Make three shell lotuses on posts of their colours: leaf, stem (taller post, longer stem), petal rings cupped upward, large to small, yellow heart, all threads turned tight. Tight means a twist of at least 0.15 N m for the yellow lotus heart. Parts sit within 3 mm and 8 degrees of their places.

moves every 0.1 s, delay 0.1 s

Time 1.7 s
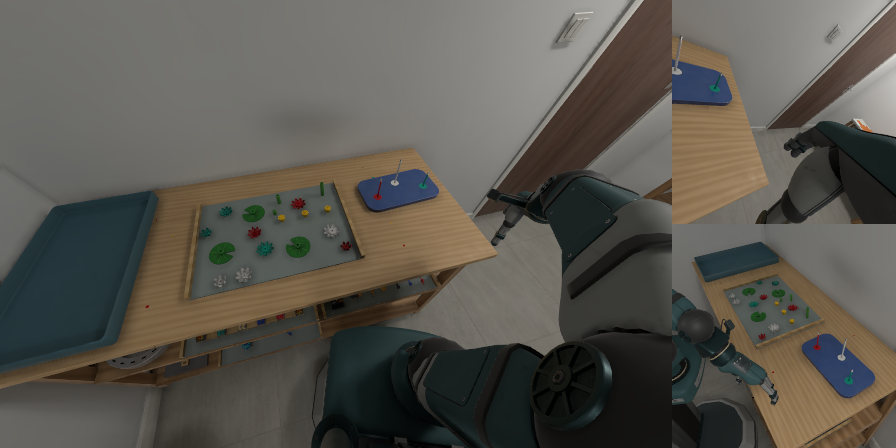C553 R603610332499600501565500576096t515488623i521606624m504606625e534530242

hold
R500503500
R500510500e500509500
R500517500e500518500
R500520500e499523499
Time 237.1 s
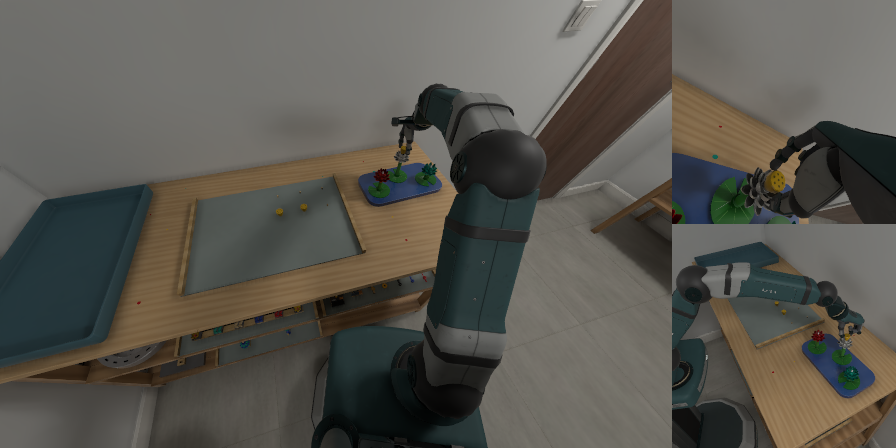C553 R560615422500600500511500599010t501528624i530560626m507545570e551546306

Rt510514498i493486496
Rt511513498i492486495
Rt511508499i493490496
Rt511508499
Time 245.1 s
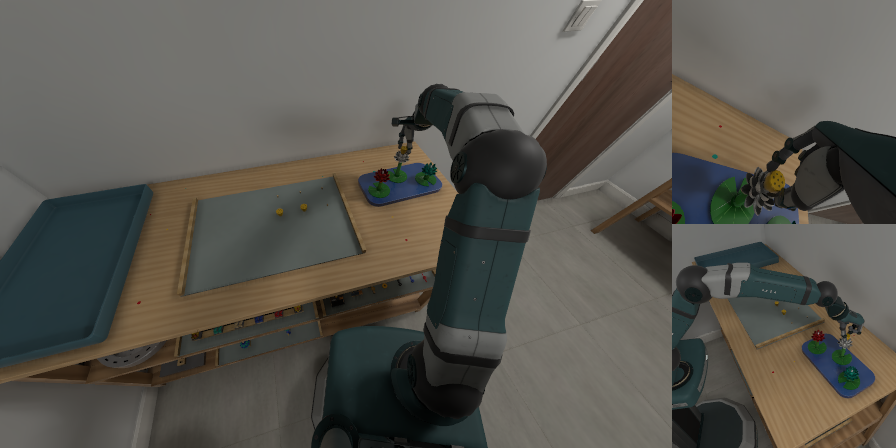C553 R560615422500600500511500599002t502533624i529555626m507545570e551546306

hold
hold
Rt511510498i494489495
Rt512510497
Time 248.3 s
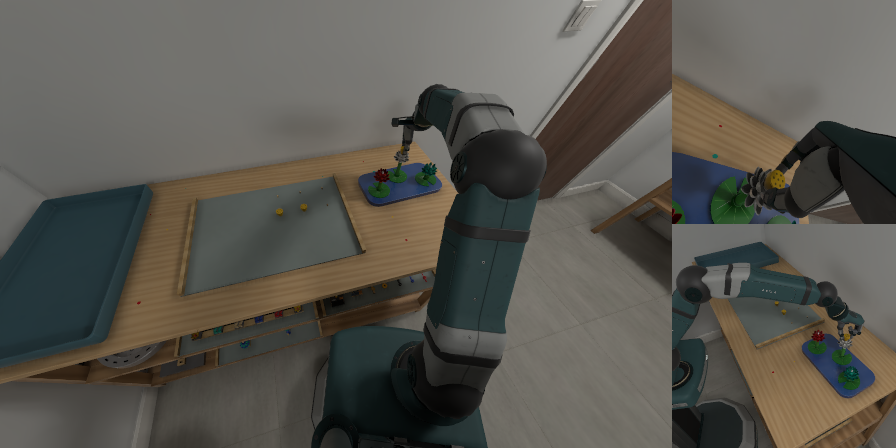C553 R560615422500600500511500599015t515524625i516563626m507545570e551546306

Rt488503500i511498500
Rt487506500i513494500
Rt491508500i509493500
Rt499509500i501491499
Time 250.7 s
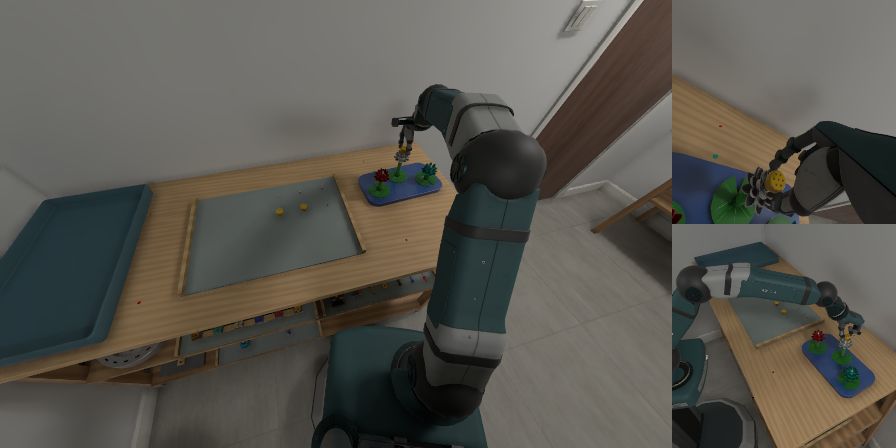C553 R560615422500600500511500599009t500528625i530559626m507545570e551546306

Rt510514498i492486495
Rt512508499i493489496
hold
Rt512508499i494490496
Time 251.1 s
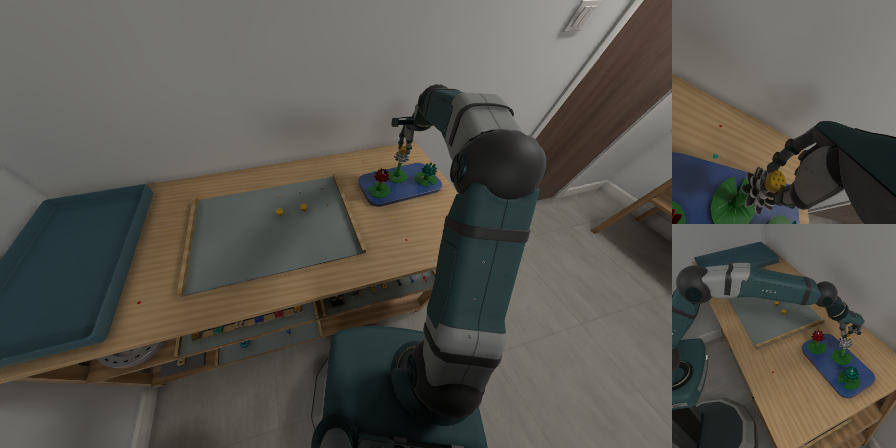C553 R560615422500600500511500599002t504533625i528555626m507545570e551546306

Rt512509498i494489495
Rt512510497i494489495
Ri494488495
Rt512512496i494488495
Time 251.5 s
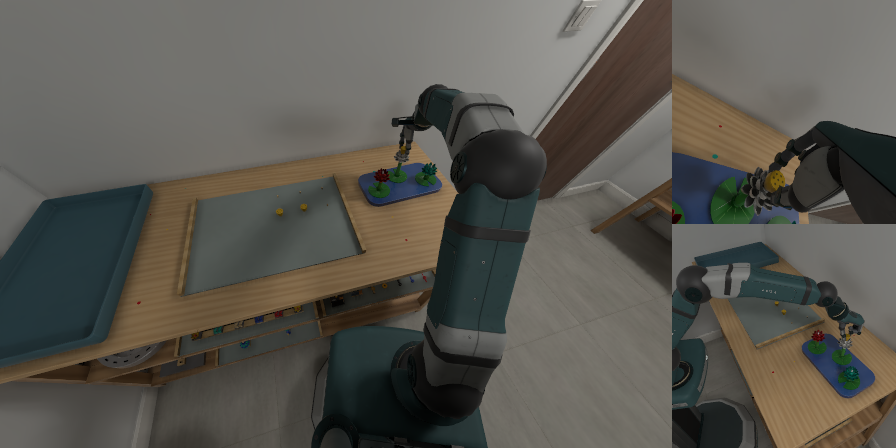C553 R560615422500600500511500599006t506530625i525557626m507545570e551546306

Rt512514496i495487495
Ri497487495
Rt504500500i497501500
Rt502497500i499503500
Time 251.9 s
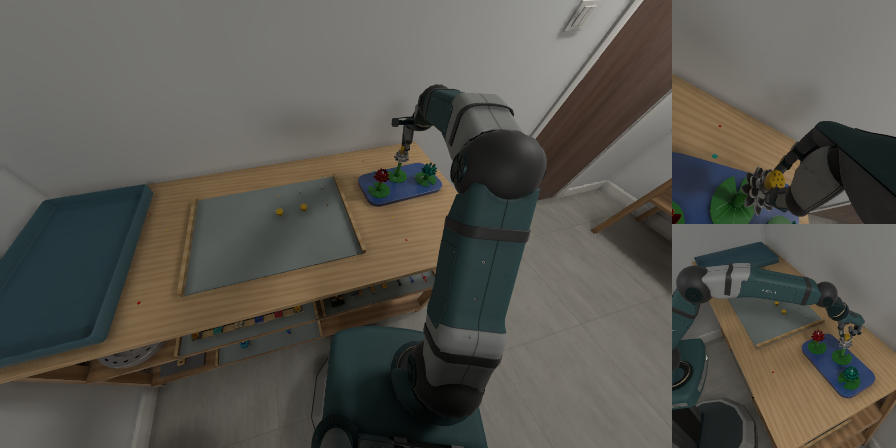C553 R560615422500600500511500599010t514527625i516560626m507545570e551546306

Rt501496499i500505499
R500500500t499497499i502504499
Rt493500500i507501500
Rt488503500i512497500
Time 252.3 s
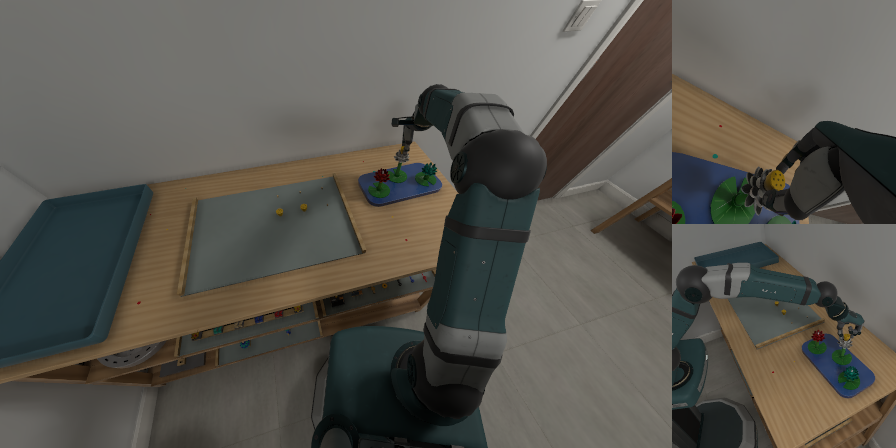C553 R560615422500600500511500599016t515524624i516564625m507545570e551546306

Rt487507500i513493500
Rt492508500i507493500
Rt501510500i500491499
Rt508513499i493487497
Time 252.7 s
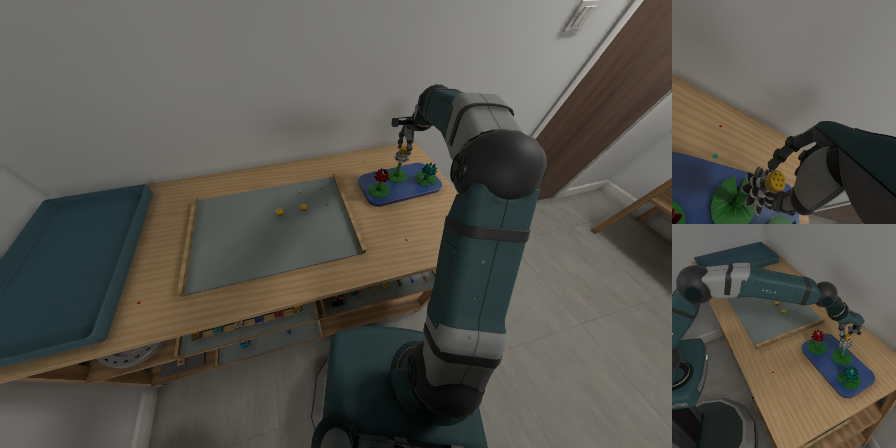C553 R560615422500600500511500599008t501529625i530559626m507545570e551546306

Rt511513498i492486495
Rt512508499i494489496
hold
Rt512508498i494489495
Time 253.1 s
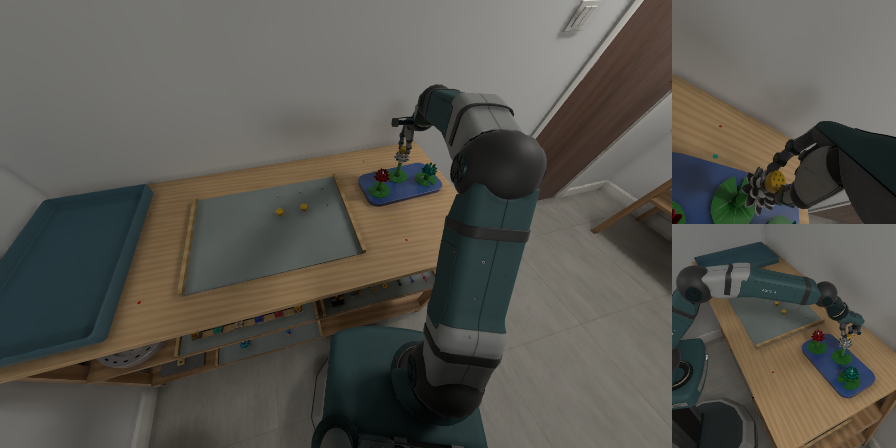C553 R560615422500600500511500599002t503533625i527555626m507545570e551546306

Rt512509497i493489495
Rt512510497i493489495
Rt512512497i494488495
Rt512513496
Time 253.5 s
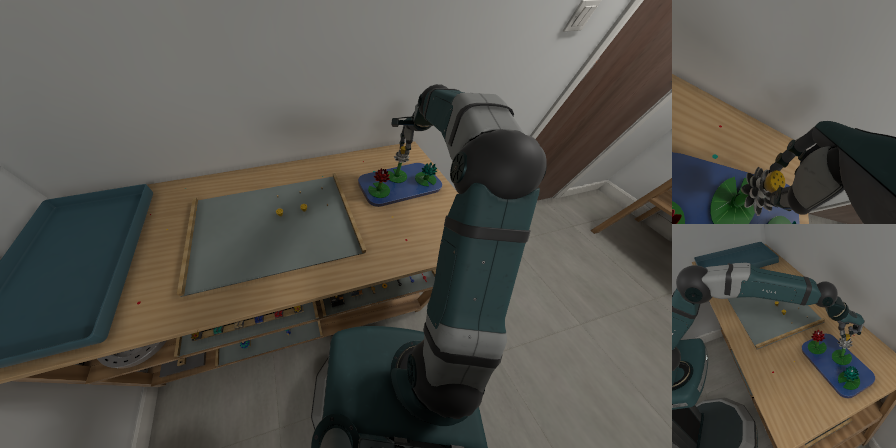C553 R560615422500600500511500599008t508529625i522558626m507545570e551546306

Ri497487495
hold
Rt503499500i498502500
Rt501496500i499505500
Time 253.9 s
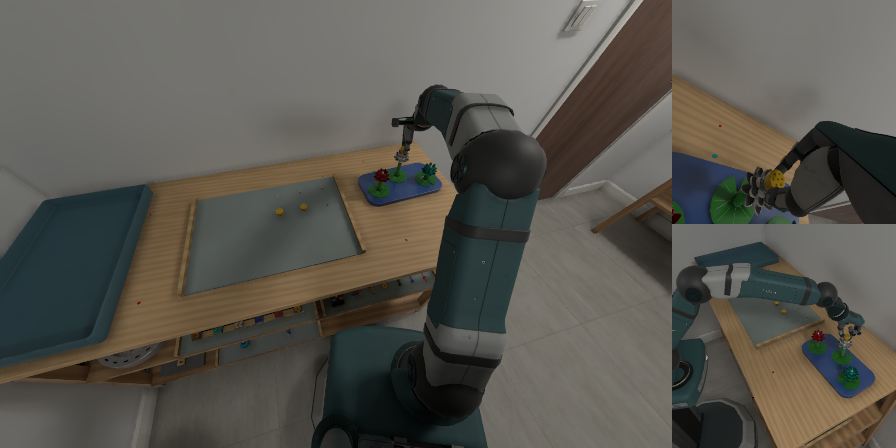C553 R560615422500600500511500599010t514527625i516559626m507545570e551546306

Ri501505500
Rt496498500i505503500
Rt490502500i511499500
Rt486505500i513495500
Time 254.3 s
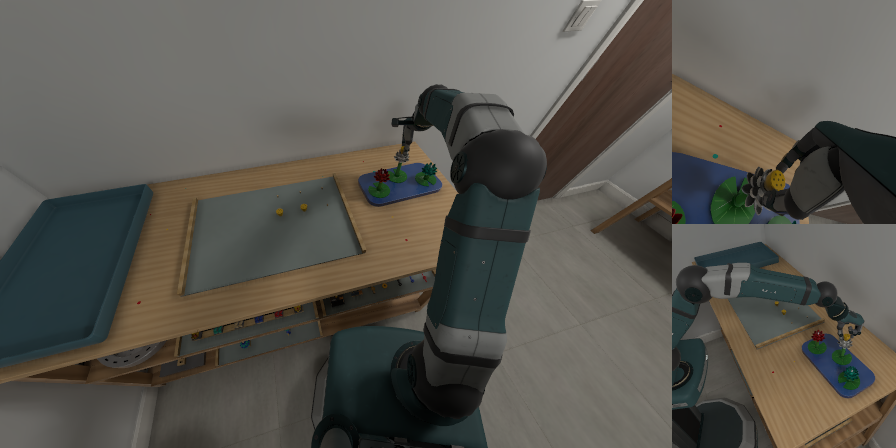C553 R560615422500600500511500599016t514524625i517564626m507545570e551546306

Rt490507499i510493499
Rt497509500i502491499
Rt506512499i495488497
Rt510514498i492486496
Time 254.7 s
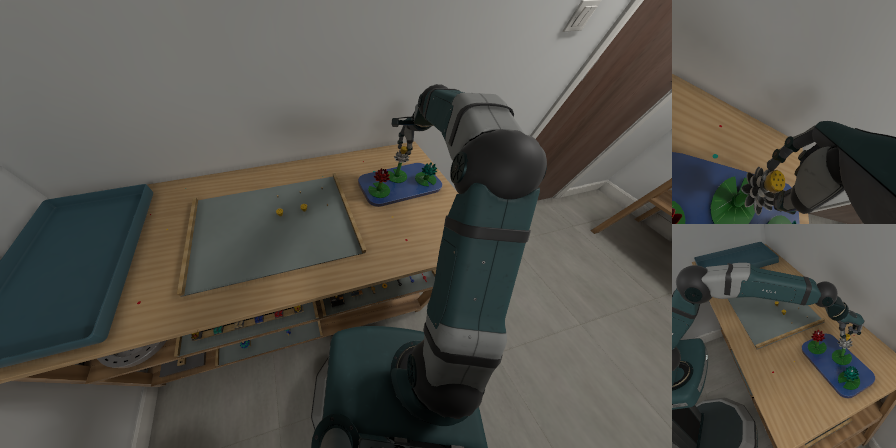C553 R560615422500600500511500599006t501530624i530557626m507545570e551546306

Rt512508499i494489496
Ri494490496
Rt512508499
Rt512509498i494489495
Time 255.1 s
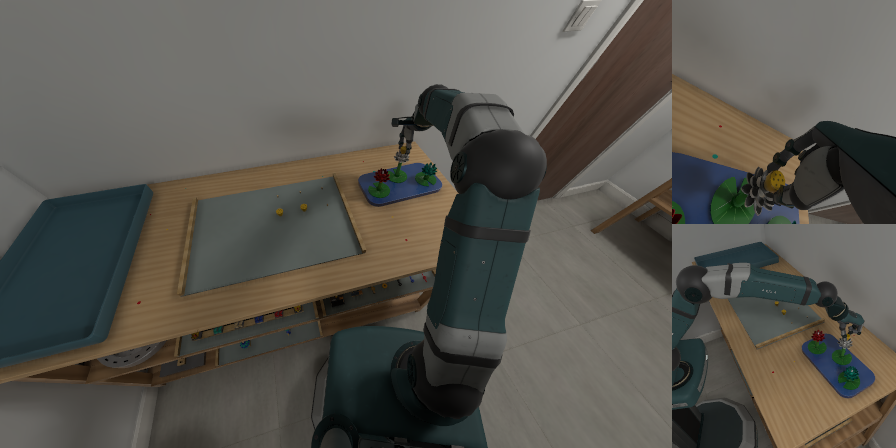C553 R560615422500600500511500599003t504532625i527556626m507545570e551546306

Rt512510497i494489495
Rt512511496
Rt512513496i495488495
Rt511514496i496487495
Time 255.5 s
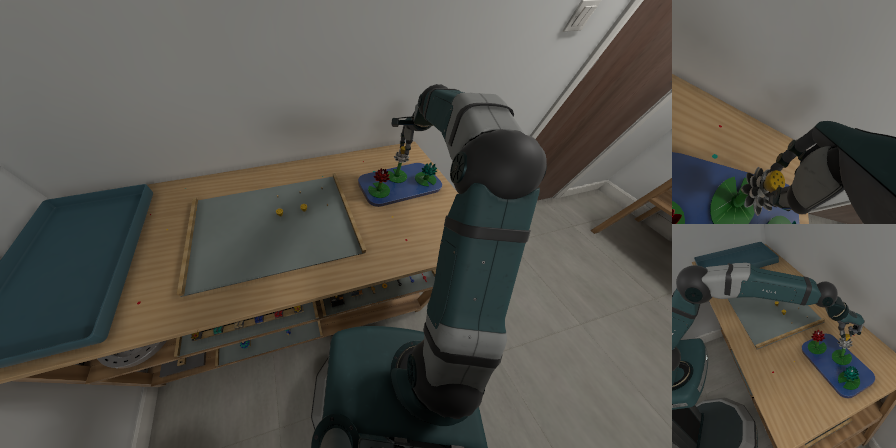C553 R560615422500600500511500599008t509528625i522559626m507545570e551546306

hold
Rt504500500i497501500
Rt502497500i498504500
Rt501496499i499505499
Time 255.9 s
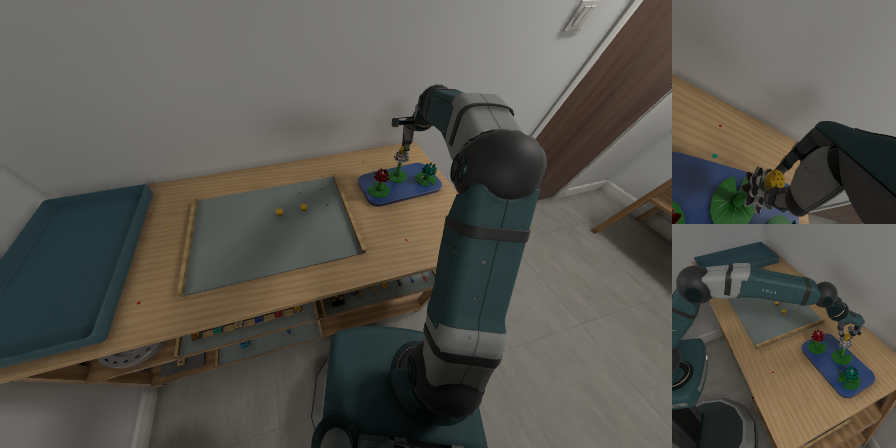C553 R560615422500600500511500599011t514527625i516560626m507545570e551546306

Rt498497499i503503499
Rt492500500i509501500
Rt487504500i513496500
Rt487507500i512493500
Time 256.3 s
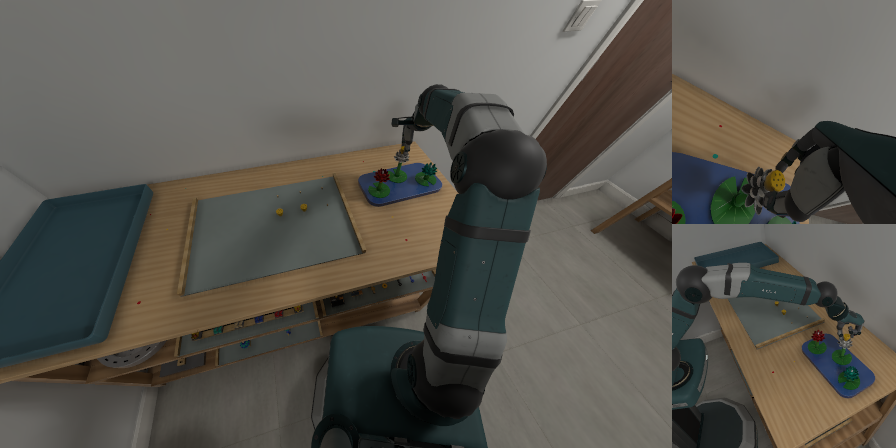C553 R560615422500600500511500599016t509523625i522564626m507545570e551546306

Rt494508500i506492500
Rt503511499i498490498
Rt510513498i493487496
Rt510513498i492487495
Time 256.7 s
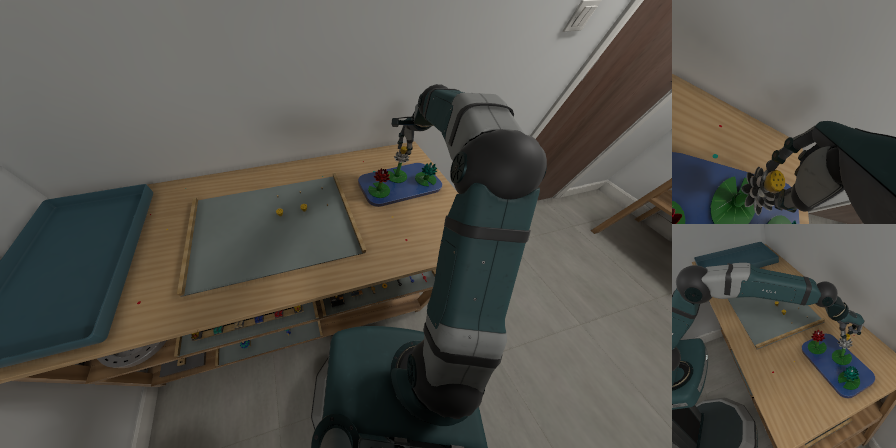C553 R560615422500600500511500599002t502533624i529555625m507545570e551546306

R500500500t511507500i493490497
Rt512507499i494490496
Ri494489495
Rt512510497i494489495
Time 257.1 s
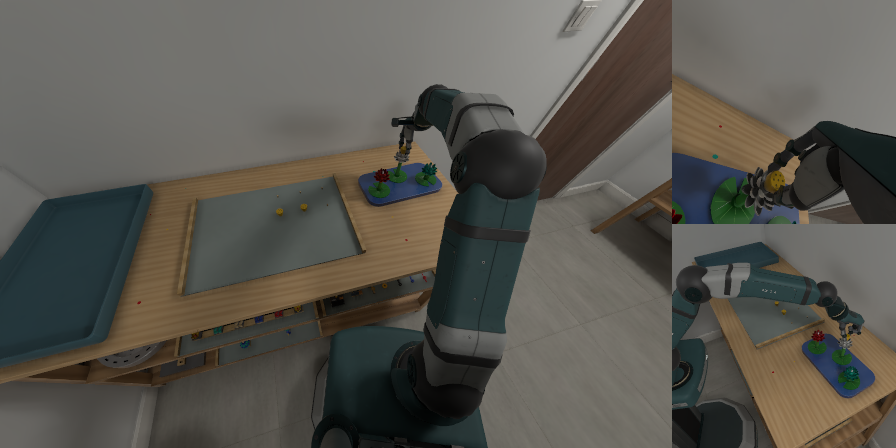C553 R560615422500600500511500599004t504532625i526556626m507545570e551546307

Rt512511497
Rt512512496i495488495
Rt511514496i496487495
Rt510515496
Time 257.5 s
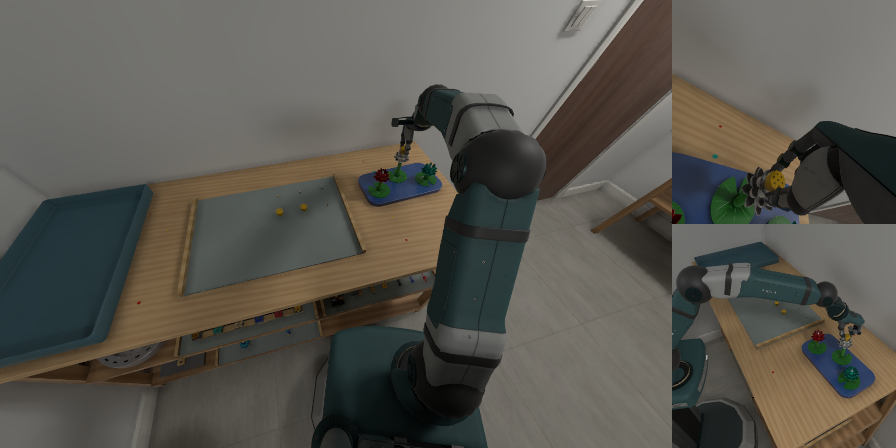C553 R560615422500600500511500599009t510528625i520559626m507545570e551546307

hold
Rt503498500i499503500
Rt501496499i499505499
Rt500496499i501505499
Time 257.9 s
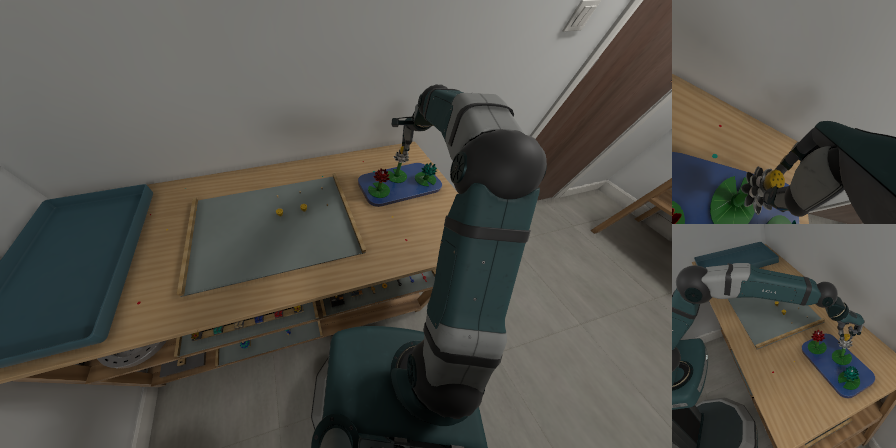C553 R560615422500600500511500599012t514526625i516561626m507545570e551546307

Rt494499500i506502500
Rt488503500i511498501
Rt486506500i512494500
Rt491508500i509493500
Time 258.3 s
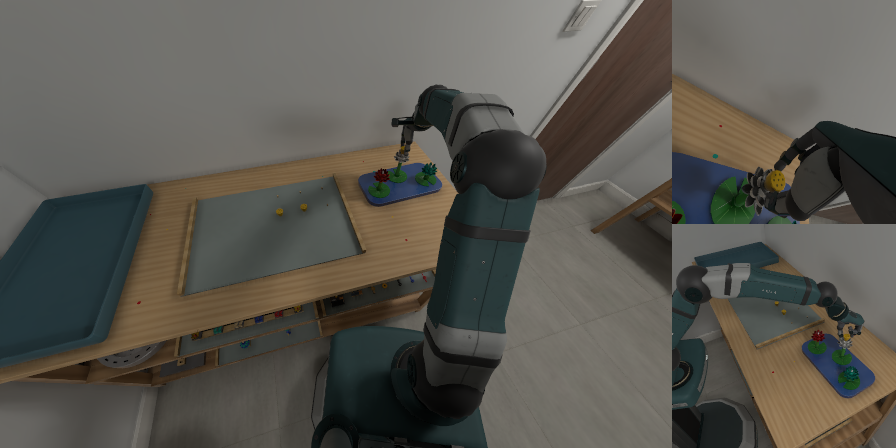C553 R560615422500600500511500599014t506525625i525563626m507545570e551546307

Rt499509500i501491499
Rt508512499i495488497
Rt511513498i492486495
Rt512508499i494489496
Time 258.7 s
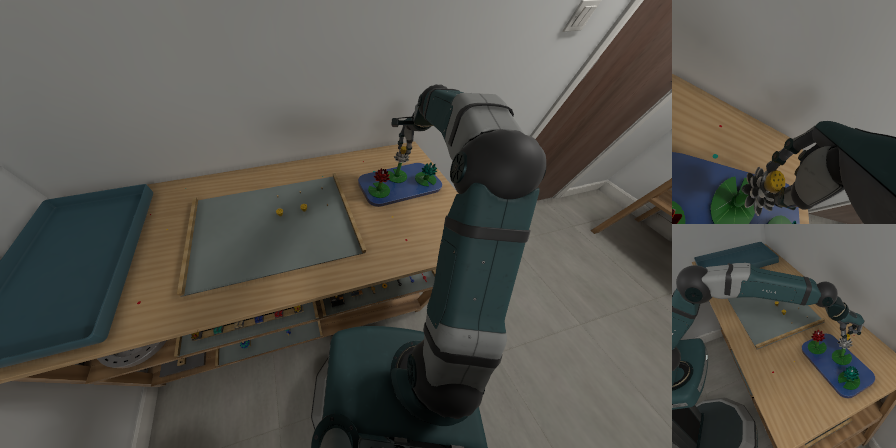C553 R560615422500600500511500599001t503534624i529555626m507545570e551546307

Ri494490496
Rt512508499i494490496
Rt512509498i493489495
Rt512510497
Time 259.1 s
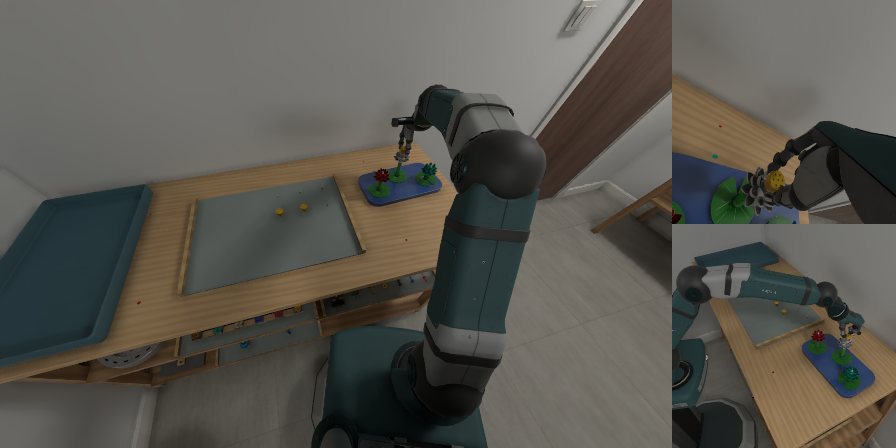C553 R560615422500600500511500599004t505532625i527556626m507545570e551546307

Rt512512496i494488494
Rt512513496i495488495
Ri496487495
Rt510515495
